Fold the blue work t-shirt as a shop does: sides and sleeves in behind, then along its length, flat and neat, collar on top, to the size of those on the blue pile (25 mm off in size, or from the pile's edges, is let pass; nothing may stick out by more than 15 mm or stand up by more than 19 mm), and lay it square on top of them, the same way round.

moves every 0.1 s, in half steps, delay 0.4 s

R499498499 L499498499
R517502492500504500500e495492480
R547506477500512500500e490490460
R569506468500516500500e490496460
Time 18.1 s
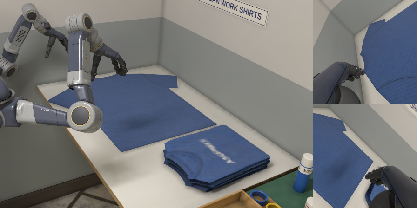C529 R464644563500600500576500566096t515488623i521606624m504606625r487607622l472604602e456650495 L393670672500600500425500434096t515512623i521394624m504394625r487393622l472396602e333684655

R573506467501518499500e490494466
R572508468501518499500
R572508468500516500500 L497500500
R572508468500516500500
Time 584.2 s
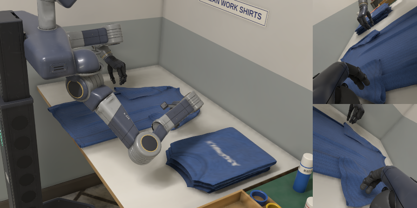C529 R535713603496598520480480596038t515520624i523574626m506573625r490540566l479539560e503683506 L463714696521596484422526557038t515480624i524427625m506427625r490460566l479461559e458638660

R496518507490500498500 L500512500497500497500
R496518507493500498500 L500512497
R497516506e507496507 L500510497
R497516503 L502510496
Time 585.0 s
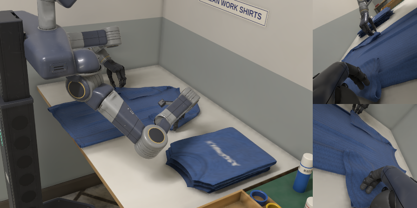C529 R534720606498600505480494598038t515520624i523574626m506573625r490540566l479539560e508679510 L463719696527594480424533556038t515480624i524427625m506427625r490460566l479461559e456643664

Rt500504500i500495500m500496500 Lt500497500i500504500m500504500
R499500501 L500500500t500496500i500505500m500505500
R497500503t500504500i500494500m500495500 L501502499t500496500i500505500m500505500
R497500503t500504500i500494500m500495500 L502502496499500499500t500496500i500505500m500505500
R497500503t500504500i500494500 L502500496t500496500i500505500m500505500
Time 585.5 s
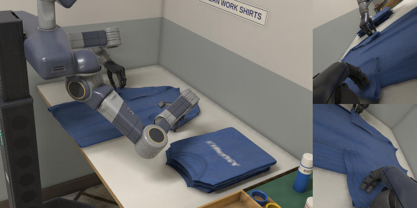C529 R534721606499600506480494598038t515520624i523573626m506573625r490540566l479539560e508680511 L463719695527594480424533556037t515479624i524427625m506427625r490460566l479461559e456643664

R498500504503500500500t500504500i500494500m500495500 L502500496497500497500i500505500m500505500
R498500504t500504500i500494500m500495500 L503502497t500496500i500505500m500505500
R498500504503500500500t500505500i500494500 L501502499499500496500t500496500i500505500m500505500
R498502504t500505500i500494500m500495500 L503502497499500496500t499496500i500505500m500505500
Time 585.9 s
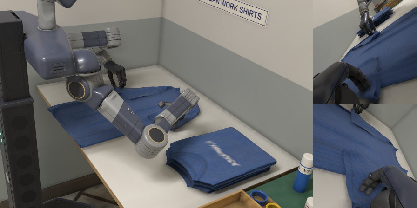C529 R533721607499600506480494598029t515524624i523567626m506568625r490540566l479539560e508680511 L464720695527594480424534556027t515475624i524432625m506432625r490460566l479461559e456643664

R497502503503500500500t500505500i500494500m500495500 L502502496496500496500t499496500i500505500m500505500
R497502503503500500500t499505500i500493499m500495500 L502502496495500494500t499496500i500506500m500505500
R497502503504500502500t500506500i500493499m500495500 L501502499496500493500t500496500i500506500m500505500
R498502504506500500500t500506500i500494499m500495500 L501502499495500491500t500496500i500506500m500505500e491500514
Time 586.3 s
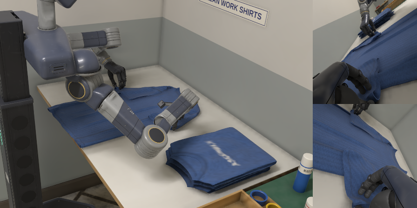C529 R533721608499600507480493598018t515528624i523560626m506562625r490540566l479539560e508680511 L464720695529593478425536556016t516470624i524439626m506439625r490460566l479461559e456644664

R498502504506500500500t500506500i500495499m500495500 L500502497495500491500t500496500i500506499m500505500
R497502503507500502500t500506500i500496499m500495500 L500502497496500496500t500496501i500506499m500506500
Rt500507499m500495500 L500500497497500497500i500505499m500506500
Rt500509499m500495500 Lt500495500
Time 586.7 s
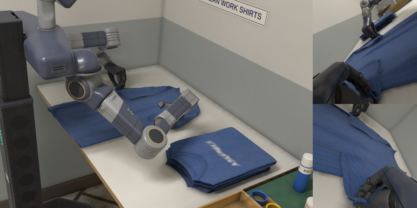C529 R533721609498600509480491597007t515532625i524552625m506556625r490540566l479539560e507681511 L465720694533591476427541554005t515465624i524445626m506445625r490460566l479461559e455645666

Rt500509499 L500502500i499502499m499504498
Rt501513496i498496498m500495497r500500499l500500499 Lt502480493i496509496m498511494r500500499l500500499
Rt503528488i496488495m498488492r500500497l500500497 Lt504467485i494516493m497517490r500500497l501500497
Rt505540479i493482492m497481488l501500497 Lt506458477i492521490m497522486
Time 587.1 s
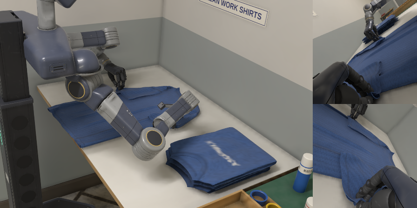C529 R533721609497599513480487597000t515536626i524549625m506551626r490540566l479539560e506683511 L466720693536589473428545553000t515463625i525450626m507449627r490460566l479461559e453645668

R500498500504500502500t506543476i492480490m496480487r500500497 L500494500t506459477m498521486r500500497
R499494499507500502500r500500497l501501498 L500488500501498501500r500500497l501499497
R500488497510500502500m496480487l501500498 L501482499
R501482499511500500500r500500497l500500498 L501476499501498501500t506459477r500500497
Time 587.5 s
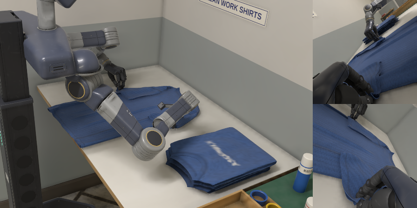C529 R533721609497599513480487597000t515538626i525549625m508550626r490540565l478539559e506683511 L466720693537589473429546553000t514461625i524450626m505450627r490460565l479461558e453645668

R503478497511500500500r500500497l500500498 L501474501501498501500r500499497l500500498
R504476499511502503500l500500498 L506474503503498503500l500500498
R504474502508502503500r500501497l500501498 L506476503r500499498
R506472503507502502500l500501498 L506476503501498501500r500499498l500499499
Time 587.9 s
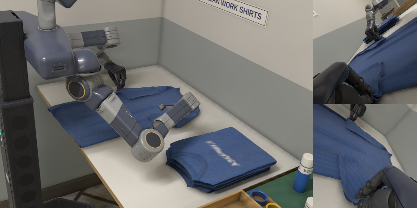C529 R533720610496598517480482596000t514539625i525548625m506550626r490540562l479540556e505684510 L466718694536589474428545553000t515461625i525452625m506451626r490460561l479460555e454644667

R507470504507500502500 L507476504501498501500l500499499e500478497
R507472504506500500500r500501499l500501499 L507478504
R507476504506502500500l500501499e508488503 L504482504501500501500r499499499l500499499
R505480506r499501499 L504486504
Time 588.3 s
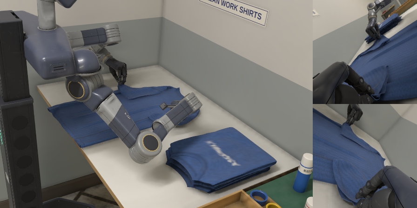C529 R534715610495597525481475595000t514539625i525548625m507550626r490540559l479540553e503685510 L468713694535590475426543552000t515461625i525452625m506451626r490459558l479460552e455640665

R504488502503500500500r499501499 L503492503r499499499
L500496500r500499499
Rr500501499 L499498499
hold
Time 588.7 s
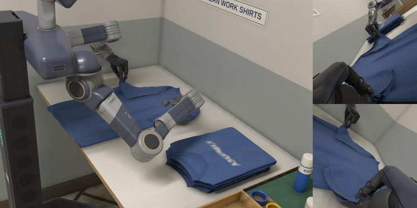C529 R536709611494595529482470594000t514539625i525548625m507550626r490541557l478541552e505684510 L469709695534591477425541552000t515461625i525452625m506451626r490458557l479459551e455636664

hold
R501488504
R505478509
R508472512499500499500
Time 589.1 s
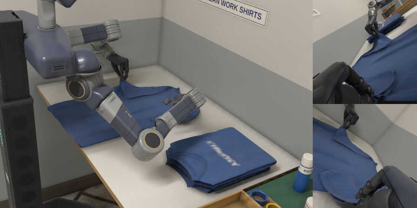C529 R537708611494595531482469593000t514539625i525548625m507550626r490542556l478542551e505683510 L470708696534591477425541552000t515461625i525452625m506451626r490457556l478458551e456635664

R508470514497500500500
R507466516
R507464519499500499500
R508462520499502499500
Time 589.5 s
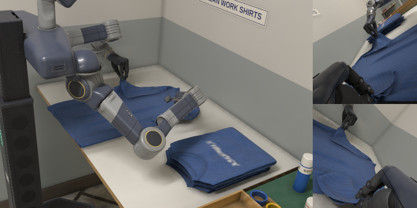C529 R538705613494595530482469593000t514539625i525548625m507550626r490543556l478542551e506682511 L470708696534591477425541552000t515461625i525452625m506451626r490457556l478458551e456635664

R506462521497500500500
R505462523496500498500e526462522
R503460527
R501456530496502498500t506542477
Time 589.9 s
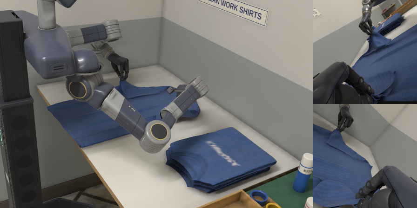C529 R540697617495596529482471594000t514539625i525548625m507550626r490543556l478542551e511677515 L470708696534591477425541552000t515461625i525452625m506451626r490457556l478458551e456635664

R498454532493502498500
R495454538490502498500
R492456541490500498500
R489460544492500497500
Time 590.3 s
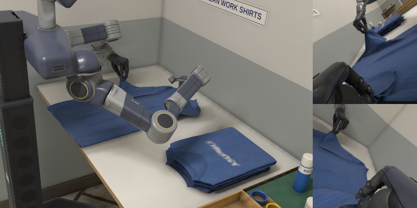C529 R542689622495596526483473595000t514539625i525548625m507550626r490543556l478542551e516670519 L470708696534591477425541552000t515461625i525452625m506451626r490457556l478458551e456635664

R486466543492502497500e516452546
R485478542490502498500
R483488541490502498500
R482496539490500498500
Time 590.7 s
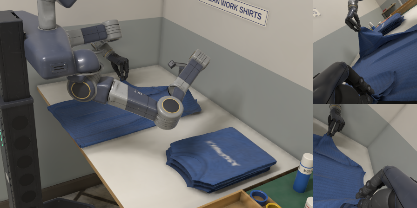C529 R541680630496598519483481597000t514539625i525548625m507550626r490543556l478542551e521660528 L470708696534591477425541552000t515461625i525452625m506451626r490457556l478458551e456635664

R480498540492500497500
R479500542492500497500
R478502540490500498500
R478502538490500498500
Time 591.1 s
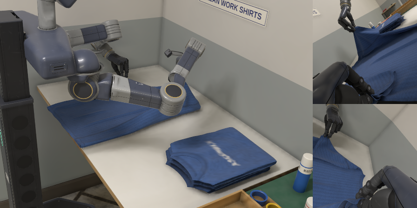C529 R537676640498599512484488598000t514539625i525548625m507550626r490543556l478542551e523652537 L470708696534591477425541552000t515461625i525452625m506451626r490457556l478458551e456635664

R479502536493500498500e494482544
R479504533493500498500e493482542
R479506530493500498500e492486541
R479506528493500498500
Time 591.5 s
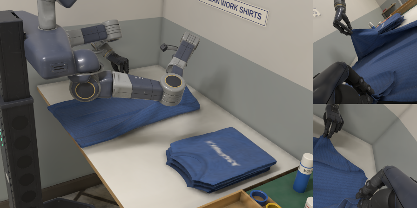C529 R533676648499600504483496599000t514539625i525548625m507550626r490543556l478542551e523648548 L470708696534591477425541552000t515461625i525452625m506451626r490457556l478458551e456635664

R482506522
R488502511499500499500
R496500501
hold
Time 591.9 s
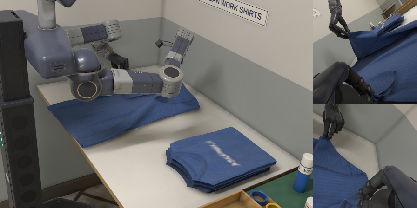C529 R529678656500600498483502599000t514539625i525548625m507550626r490543556l478542551e521644557 L470708696534591477425541552000t515461625i525452625m506451626r490457556l478458551e456635664

hold
hold
hold
R497498497
hold
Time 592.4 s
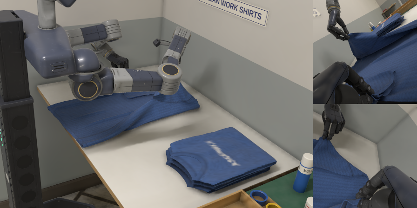C529 R527678658501600497483503599000t514539625i525548625m507550626r490543556l478542551e520644560 L470708696534591477425541552000t515461625i525452625m506451626r490457556l478458551e456635664

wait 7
R496502504499500501500 L501494501501498501500
R491508511497500500500 L506488503
R487512515 L508484503
R484514518496500498500 L508482503
R485514519 L510480505501498501500
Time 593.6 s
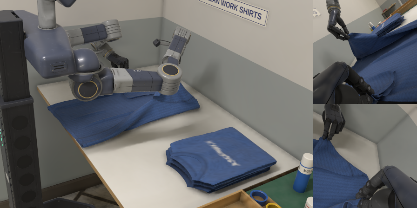C529 R527678658501600497483503599000t514539625i525548625m507550626r490543556l478542551e520644560 L470708696534591477425541552000t515461625i525452625m506451626r490457556l478458551e456635664

R485516522497500500500 L510478505
R484520521496500498500 L510476505
R484520521496500498500 L513476505501498501500
R485522522496500498500 L514476506
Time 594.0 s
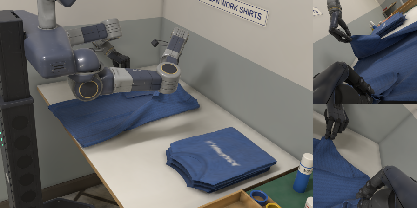C529 R525681661501600494483506598000t514539625i525548625m507550626r490543556l478542551e519644564 L471705697533592477424540551000t515461625i525452625m506451626r490457556l478458551e456633663

R485524522496500498500 L514474503
R484526521496500498500 L514472503501498501500
R485526519496500498500 L514472503
R485528517496500498500 L514474503501498501500e496482498
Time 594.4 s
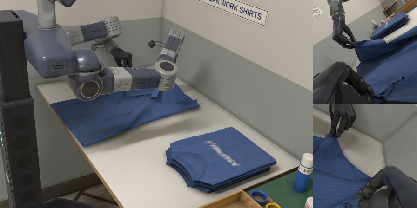C529 R522685666501600491483509598000t514539625i525548625m507550626r490543556l478542551e516645570 L474700699532592479423539551000t515461625i525452625m506451626r490457556l478458551e456630662

R485528517e485506525 L514474503
R487528515497500500500e484506524 L514472503501498501500
R488528514e485506522 L516472502501498501500
R490530512 L514476500501498501500
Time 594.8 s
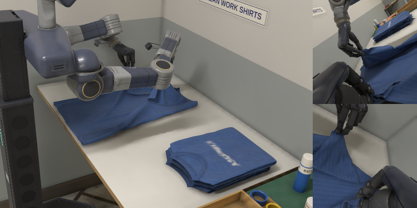C529 R519691671502599488483513598000t514539625i525548625m507550626r490543556l478542551e513646577 L477695700532593479422538550000t515460625i525452625m506451626r490457556l478458551e456627660

R490530512499500499500 L513476499501498501500
R490530510 L513476499501498501500
R491528508 L513478499
R494526505 L511480498501498501500
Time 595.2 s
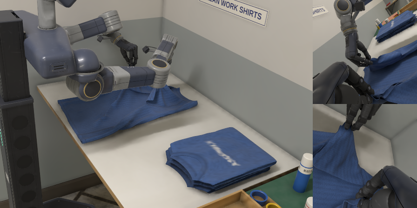C529 R516698675502599485483515597000t514539625i525548625m507550626r490543556l478542551e510648581 L481689701531593480421537549000t515460625i525452625m506451626r490457556l478458551e456623659

R493524504497500500500 L511480498
R494520503 L509482497
R494516503 L507486499
R496510501 L504492499
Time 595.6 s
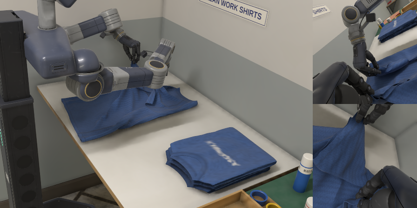C529 R514705678503599484483516597000t514539625i525548625m507550626r490543556l478542551e507651585 L484685702530594481420535548000t515460625i525452625m506451626r490457556l478458551e456621657

R499502499
hold
L499498496
hold
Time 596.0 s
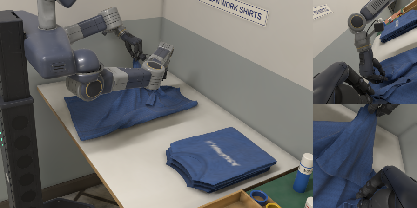C529 R513710679503598483483517597000t514539625i525549625m507550626r490543556l478542551e505653587 L486681702530594482419535548000t515460625i525452625m506451626r490457556l478458551e456619656

hold
L499496496
hold
hold
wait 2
